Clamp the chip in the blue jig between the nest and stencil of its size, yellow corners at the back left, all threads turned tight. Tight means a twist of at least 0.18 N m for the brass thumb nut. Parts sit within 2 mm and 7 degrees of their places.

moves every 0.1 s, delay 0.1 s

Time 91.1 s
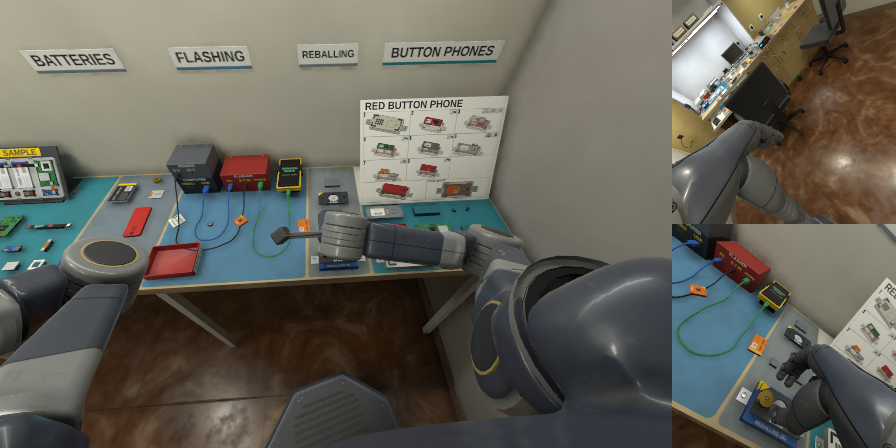C552 R494622337489598514496486599031t515524625i524570625m506570625r490540565l478540559e575599312 L382581214498600502536499593096t515512623i521394624m504394625r487393622l472396602e416578291 E481552

R503492507528505518500r500500501e525506478
R503494511527507518500e520505481
R501494525520510515500
R499493542509514511500
R499494551502515507500e481509505
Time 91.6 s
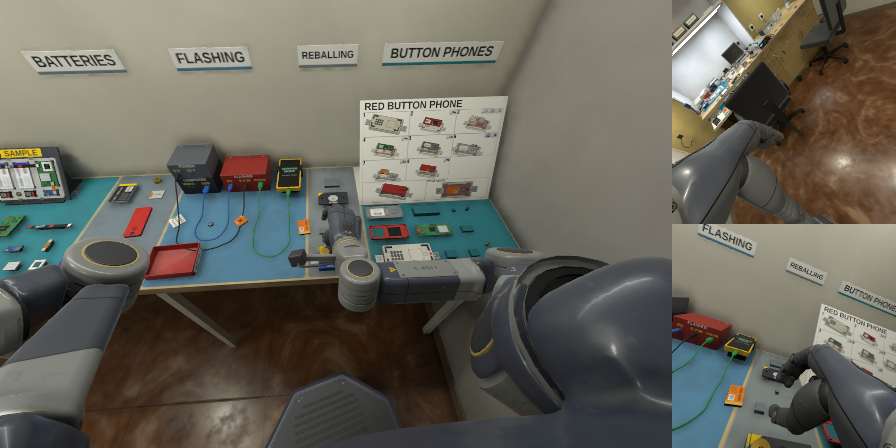C552 R493618351471579554521451584030t515524625i524569625m506569625r490540566l479539560e580604304 L382581214498600502536499593096t515512623i521394624m504394625r487393622l472396602e416578291 E481552

R500496550500513505500e480503511
R500495541501509504500e486499511
R501494530502505503500e492497508
R501495517
R501498506
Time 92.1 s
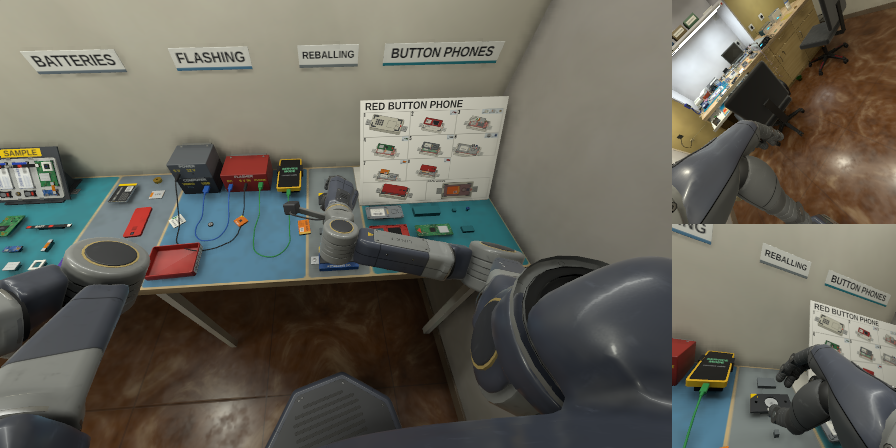C552 R494616371474576559537451579030t515524625i524569625m506569625r490540566l479539560e574604308 L382581214498600502536499593096t515512623i521394624m504394625r487393622l472396602e416578291 E481552

R501500500501500500500
hold
hold
R500499499
B501502500
B503507500
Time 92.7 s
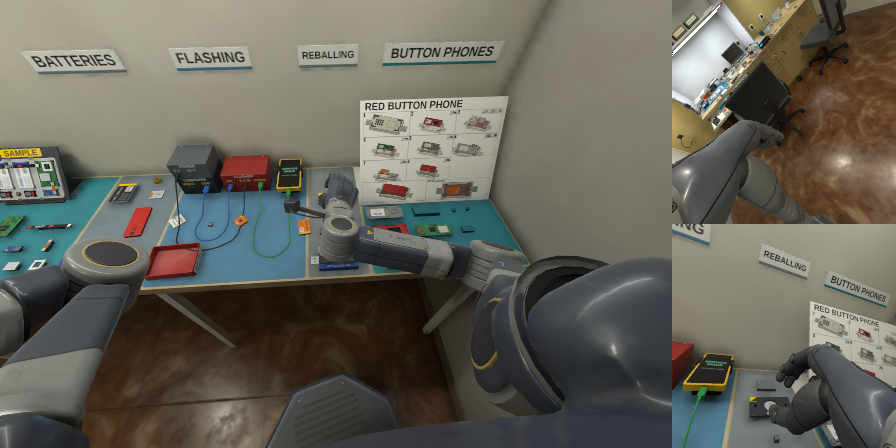C552 R494616371474576560537451579030t515524625i524569625m506569625r490540566l479539560e574604308 L382581214498600502536499593096t515512623i521394624m504394625r487393622l472396602e416578291 E481552

B505514500
B508521500
B511527500
B513533500
B515538499
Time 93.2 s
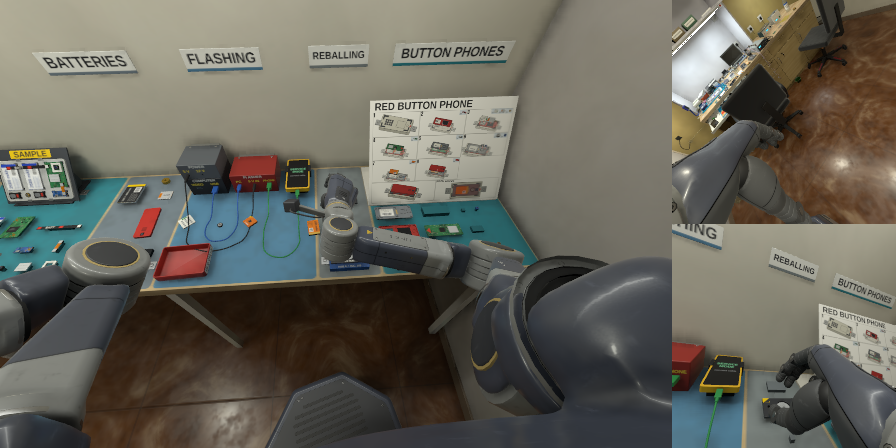C552 R493616371473576560536451579030t515524625i524569625m506569625r490540566l479539560e571604308 L382581214498600502536499593096t515512623i521394624m504394625r487393622l472396602e413578291 E481552

B517543499
B519548500
B520552500
B522556500
B523559500
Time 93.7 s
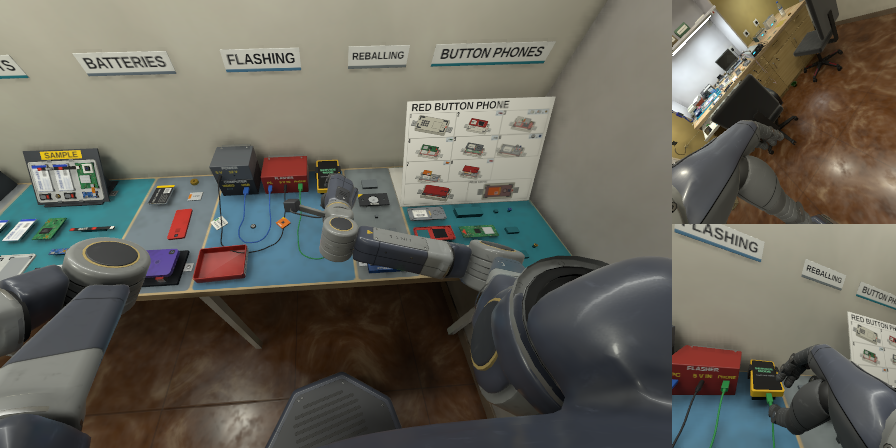C552 R494616371473576560537451579030t515524625i524569625m506569625r490540566l479539560e570604308 L382581214498600502536499593096t515512623i521394624m504394625r487393622l472396602e412578291 E481552

B524562499
B525563499
B526565499
B526566500
B526566500
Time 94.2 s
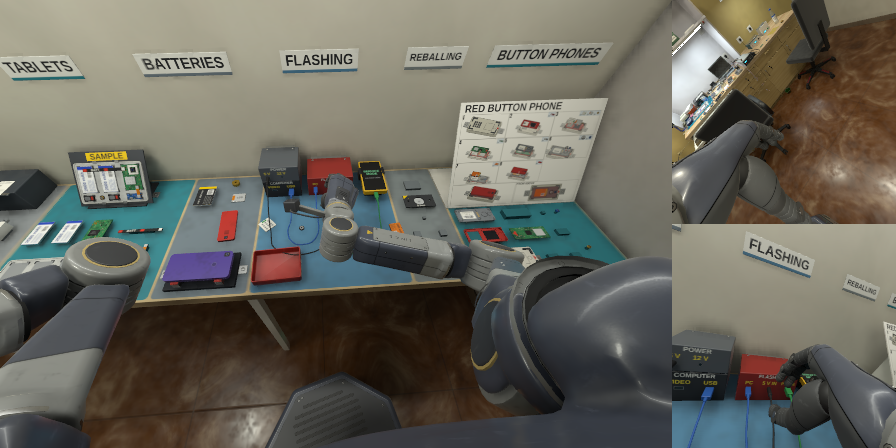C552 R494616371474576560537451579030t515524625i524569625m506569625r490540566l479539560e570604308 L382581214498600502536499593096t515512623i521394624m504394625r487393622l472396602e412578291 E481552

B525564500
B525563499
B524562499
B524559500
B522556500
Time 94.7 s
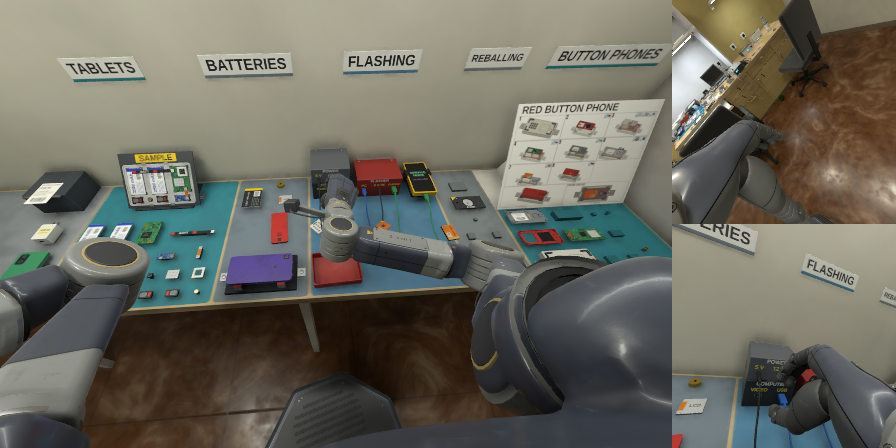C552 R494616371474576560536451579030t515524625i524569625m506569625r490540566l479539560e571604308 L382581214498600502536499593096t515512623i521394624m504394625r487393622l472396602e412578291 E481552

B521552500
B519548499
B517543499
B515538500
B513533500
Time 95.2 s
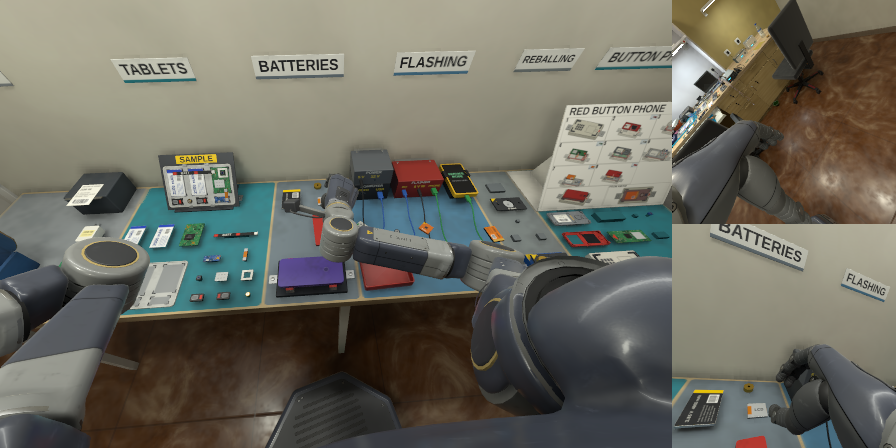C552 R494616371474576560536451579030t515524625i524569625m506569625r490540566l479539560e573604308 L382581214499600502536499593096t515512623i521394624m504394625r487393622l472396602e414578291 E481552

B510527500
B508520500
B505514500
B503508500
hold
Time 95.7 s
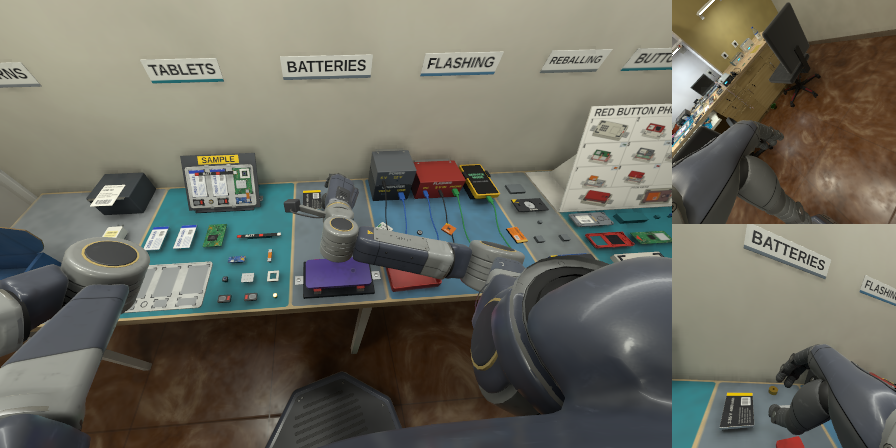C552 R494616371474576560536451579030t515524625i524569625m506569625r490540566l479539560e575604308 L382581214499600502536499593096t515512623i521394624m504394625r487393622l472396602e416578291 E481552

hold
hold
hold
hold
R502502510499502501500t500497500i500503500m500503500
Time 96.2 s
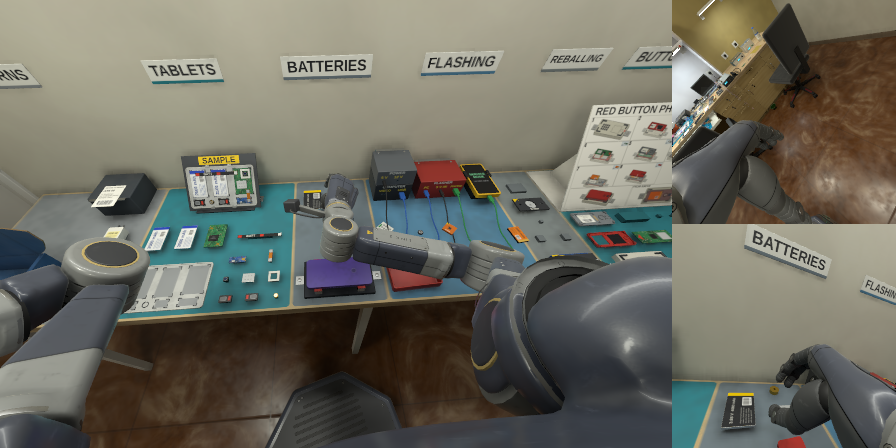C552 R494616371474576560537451579030t515524625i524569625m506569625r490540566l479539560e574604308 L382581214498600502536499593096t515512623i521394624m504394625r487393622l472396602e416578291 E481552

R505505522497505502500
R508507535497511506500e487499508
R509506544498517510500e478499512
R510507547496522513500e469497516
R510508546492525514500e464492520
